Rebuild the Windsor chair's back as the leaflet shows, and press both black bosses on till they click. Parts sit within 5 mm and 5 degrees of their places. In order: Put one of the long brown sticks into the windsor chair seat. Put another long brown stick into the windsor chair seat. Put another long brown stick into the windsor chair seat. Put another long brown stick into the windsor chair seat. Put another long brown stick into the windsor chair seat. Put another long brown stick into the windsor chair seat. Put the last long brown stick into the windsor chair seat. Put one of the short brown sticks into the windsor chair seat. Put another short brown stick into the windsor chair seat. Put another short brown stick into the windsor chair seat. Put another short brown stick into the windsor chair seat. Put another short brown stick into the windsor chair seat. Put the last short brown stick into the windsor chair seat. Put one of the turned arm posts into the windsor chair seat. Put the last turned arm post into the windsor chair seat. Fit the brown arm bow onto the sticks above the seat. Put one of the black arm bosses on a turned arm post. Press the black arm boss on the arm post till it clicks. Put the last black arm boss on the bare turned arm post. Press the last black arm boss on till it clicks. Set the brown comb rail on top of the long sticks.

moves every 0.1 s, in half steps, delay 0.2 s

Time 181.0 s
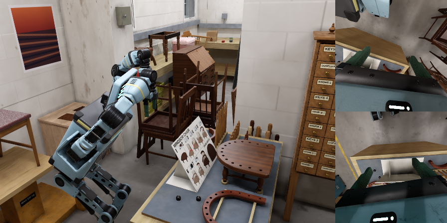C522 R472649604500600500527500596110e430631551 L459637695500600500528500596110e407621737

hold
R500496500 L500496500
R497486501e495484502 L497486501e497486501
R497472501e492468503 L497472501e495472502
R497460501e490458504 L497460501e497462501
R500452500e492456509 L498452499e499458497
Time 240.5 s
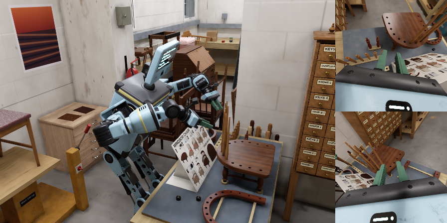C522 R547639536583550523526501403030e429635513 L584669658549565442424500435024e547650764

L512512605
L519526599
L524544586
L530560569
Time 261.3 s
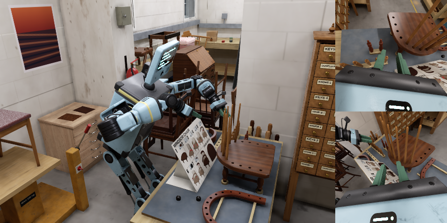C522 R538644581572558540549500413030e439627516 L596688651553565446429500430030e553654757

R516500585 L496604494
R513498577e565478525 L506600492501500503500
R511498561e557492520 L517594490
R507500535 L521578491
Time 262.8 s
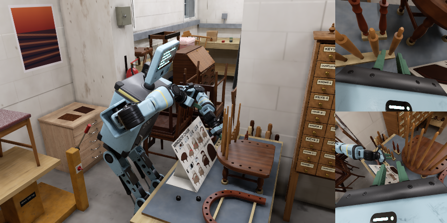C522 R542644607571557541550500413030e457619523 L599729649553566447429500429030e554670751

L524530469
L522526474
L513516486
hold
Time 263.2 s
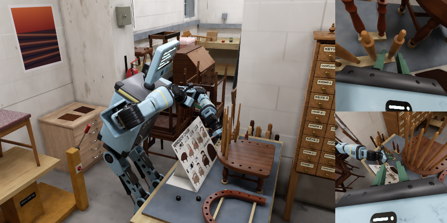C522 R542644607571557541550500413030e457619523 L602733645554566447430500429030e557672745

L500500500
L500500500500500500470
hold
hold
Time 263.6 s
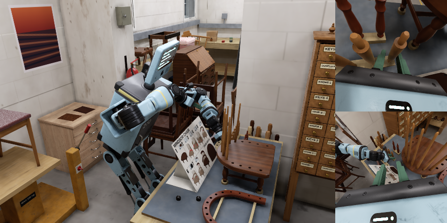C522 R542644607571557541550500413030e457619523 L604735643554566447430500429030e558673743

hold
hold
hold
L500476500
L498448499
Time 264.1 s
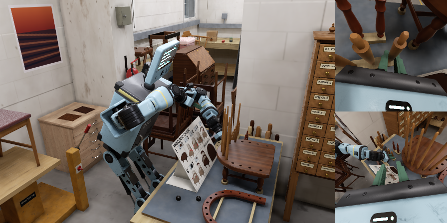C522 R542644607571557541550500413030e457619523 L604735643554566447430500429016e558673743

L492424503e502458516
L485412511500504500500e498448525
L476404516500506500500e492446534
L468400519500508500500
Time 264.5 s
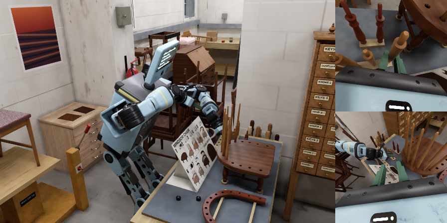C522 R542644607571557541550500413030e457619523 L602720644553565446429500430016e558665746

L464398519500510500500
L462398519502514501500
L459400515502516501500e480452531
L456400512500518500500e479454528
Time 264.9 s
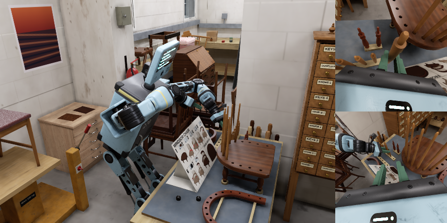C522 R542644607571557541550500413030e457619523 L595698648549566442424500435016e554655755

L455402509500520500500
L452400506500522500500
L448402500500524500500
L446408490500524500500
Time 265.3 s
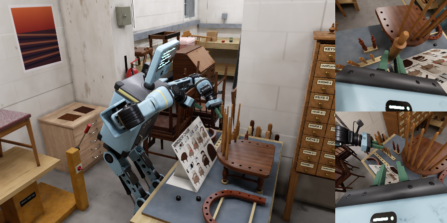C522 R542644607571557541550500413030e457619523 L585675650540565436415500447016e550647760

L442426467500524500500e509464478
L439450444500522500500
L442476428500520500500
L445494418499516502500
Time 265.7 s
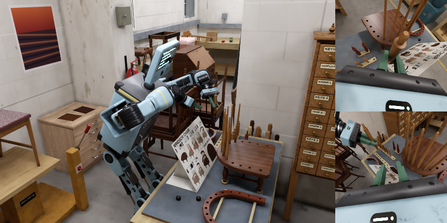C522 R542644607571557541550500413030e457619523 L574660645529565430408500461016e550641759

L448504413499514502500e536478420
L448506413498514499500e531476417
L447506415498514499500
L450506418500512500500
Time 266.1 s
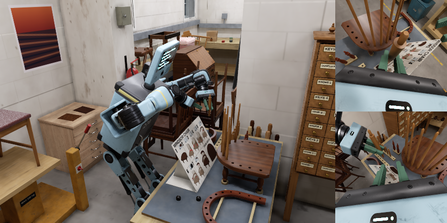C522 R542644607571557541550500413030e457619523 L562659626520565427404499473016e558636744

L459508433500510500500
L469504450498508499500
L485502474
L496500494
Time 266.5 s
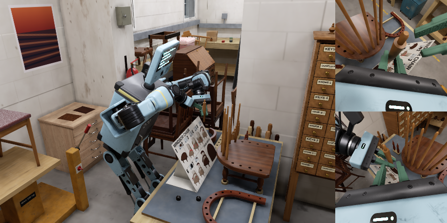C522 R542644607571557541550500413030e457619523 L552660608513565425402499482016e564633723

hold
hold
hold
hold
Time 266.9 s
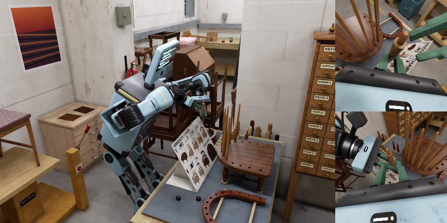C522 R542644607571557541550500413030e457619523 L551660608513564425402499482016e564633722

hold
R512502507
R523504512497500501500
R532506516
R533504518
R530504517
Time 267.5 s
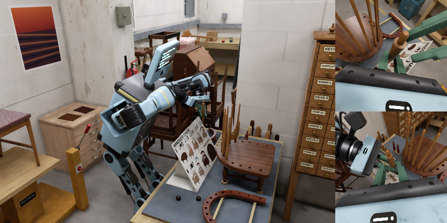C522 R544644608571558540550500413030e460619524 L551660608513565425402499482016e564633722

R523504512498500499500
R512502507
hold
R500500500
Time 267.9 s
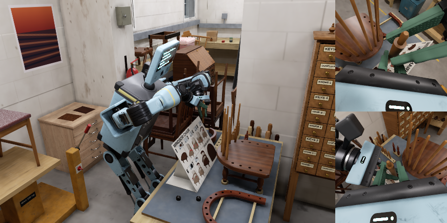C522 R551645612571558540550499413030e467618528 L551660608513565425402499482016e564633722

R500500500500500500470
hold
hold
R500500500
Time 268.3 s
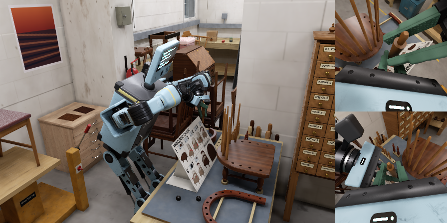C522 R551645612571558540550499413017e467618528 L551660608513565425402499482016e564633722

hold
hold
L500500500500500500514
hold
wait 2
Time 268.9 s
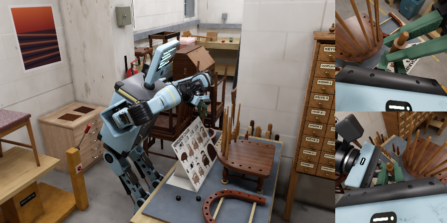C522 R551645612571558540550499413016e468618528 L551660608513565425402499482023e564633722

L497500512
L494500534e492494535
L500500561500496500500
L512502579500488500500
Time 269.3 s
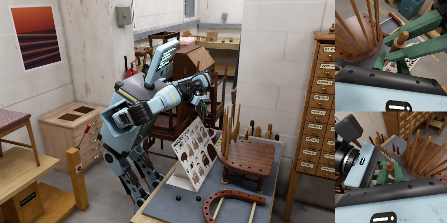C522 R551645612571558540550499413016e467618528 L551660609513565425402499482030e563633726

L531504585500478500500
L551508585502468501500
R497500488500502500500e489496495 L560510584501464503500e469512574
R491498466500504500500e472502484 L560510584500464500500e465512572
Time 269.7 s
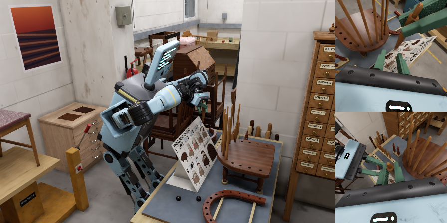C522 R551645612571558540550499413016e467618528 L555661627523564427405499470030e558636743

R484496441502506501500e452514471 L562512585500462500500e466516566
R476498418502510501500e436524462 L565520582502462501500e466522560
R472496401500512500500e423528461 L568532574502466501500
R470494396500512500500e420532464 L570548565500472500500
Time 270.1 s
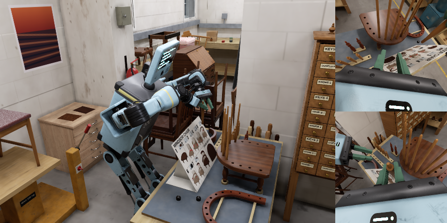C522 R550645605572558538547499412016e462619525 L567663644539565435415499447030e552638755

R474496398502512501500e424536470 L569566548500480500500
R478496397502512501500e431536478 L563578531500490500500
R495502398500512500500e448532485 L560588517502496501500
R520506402500512500500e473522491 L557590509
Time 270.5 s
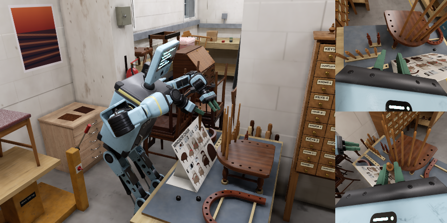C522 R543644581576558531538500408016e441628516 L583676659552565445428499430030e545647765

R538510416499510502500 L552592505
R544512438500508500500 L549592501
R553516453500508500500 L542588498
R565520454498508499500 L534584492
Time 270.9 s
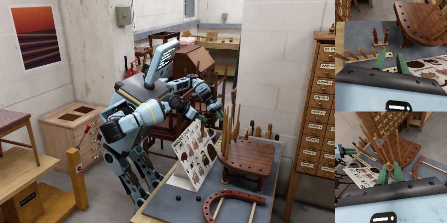C522 R546645563577558526532500405016e438632514 L594693661553566447429499429030e546652765

R576530454498506499500 L526574489e518520477
R581538456500506500500e559506510 L520560489
R583546463e562504513 L512538492
R583546472 L503516497
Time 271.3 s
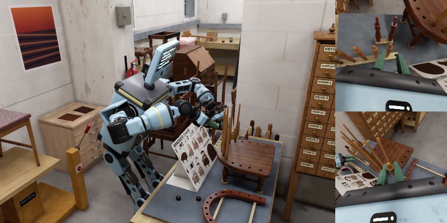C522 R563651551578558522527500404016e450634516 L602714660553566447429500430030e550658759

R584556475
R585552478
R585554478
R585554479
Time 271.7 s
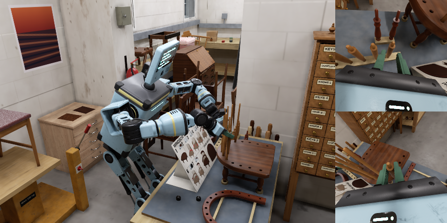C522 R581662545578558521526501403016e465638520 L603717659553566447429500429030e551659759

R576548491
R562540507
R549530517
R539524521
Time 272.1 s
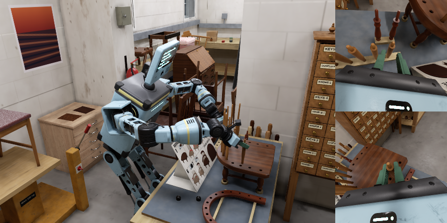C522 R597672542578558521526501403016e477644525 L603717659553566447429500429030e551659759

R525516517
R511508509
hold
hold
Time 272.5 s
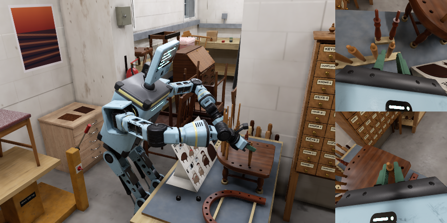C522 R606678545579558521526501403016e486648531 L603717659553566447429500429030e551659759

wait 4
R500502500
R502506496498500499500
R502508496
R501510498
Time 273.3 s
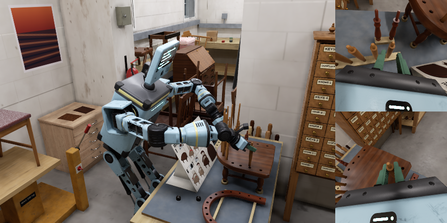C522 R606678546579558521525500403016e486648532 L603717659553566447429500429030e551659759

R500510500
R500512500
R500512500
R500510500
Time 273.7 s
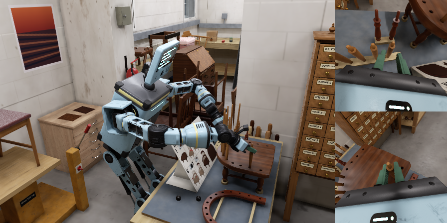C522 R606680545579558521525500403016e486649532 L603717659553566447429500429030e551659759

R500510500
R500510500
R500510500
R500510500
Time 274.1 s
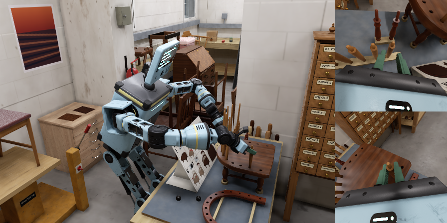C522 R606683545579558521525500403016e486650532 L603717659553566447429500429030e551659759

R500512500
R500512500
R500508500
hold
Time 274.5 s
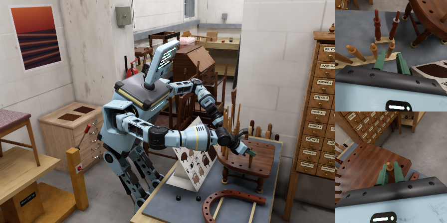C522 R606685545579558521525500403016e486652532 L603717659553566447429500429030e551659759

R500504500499500502500
hold
hold
L514510487
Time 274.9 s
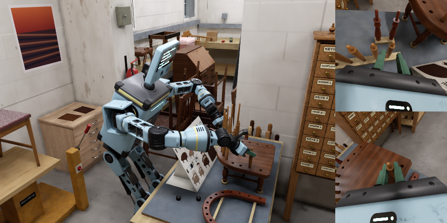C522 R606685545579558520525499403016e486651532 L603717659553566447429500429030e551659759

L528520475498498499500
L531526472
L527522477
L517512485
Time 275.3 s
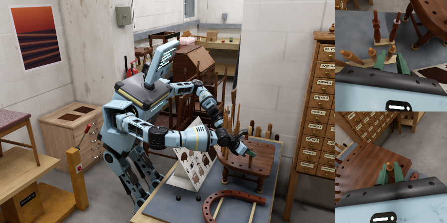C522 R606685545579558520525500403016e486651532 L608721655554565447430499429030e554661754

hold
L501500498
R498504499500500500514 L500500500500500500470
hold
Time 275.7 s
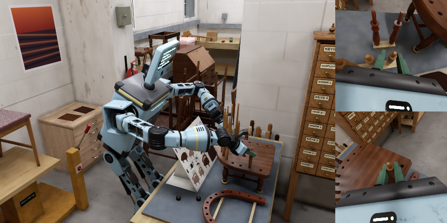C522 R606685545579558520525499403016e486651532 L610723654554565447430499429030e555663751

hold
L500500500
hold
hold
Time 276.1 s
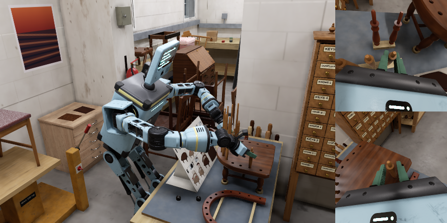C522 R606686545579558520525500403030e486652531 L610723654554565447430499429016e555662752

hold
hold
R480492496e480482485 L500478500
R460480492e462474471 L500452500
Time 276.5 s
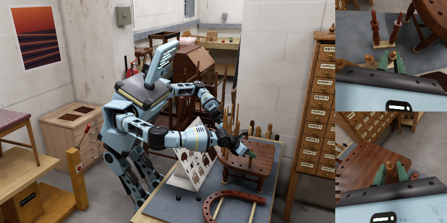C522 R606686545579558520525500403030e486652531 L610723654554565447430499429016e555663752

R440466492500498500500 L498430499
R427460497500494500500 L499418497
R419450507500492500500 L499408493500504500500
R417444517502488501500 L497400488500508500500e499454502
